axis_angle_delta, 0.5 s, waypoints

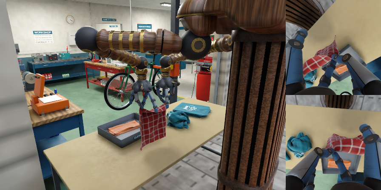R 496 -77 337, 0 0 -100, 70 72 0, 0, tips 0 -9 178, 116 0 177, -1 8 179, -116 0 177. L 509 141 353, 0 0 -100, -3 100 0, 0, tips 0 5 178, 116 0 177, -11 -4 181, -115 0 177. Base. Camera -340 954 789, 69 -66 -29, -70 -71 -3

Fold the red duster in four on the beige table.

right position: 1.3 -0.4 1.5; rotation: -0.06 -0.12 -0.99 3.9; thumb: 0.0 2.8 -2.2; index: 0.0 0.0 0.0; middle: 0.1 -4.1 -3.5; ring: 0.0 0.0 0.0
left position: 1.3 -0.3 2.3; rotation: -0.13 0.99 -0.02 0.1; thumb: 0.0 -2.8 -2.2; index: 0.0 0.0 0.0; middle: 1.0 4.7 -3.8
base: 0.0 0.0 0.0
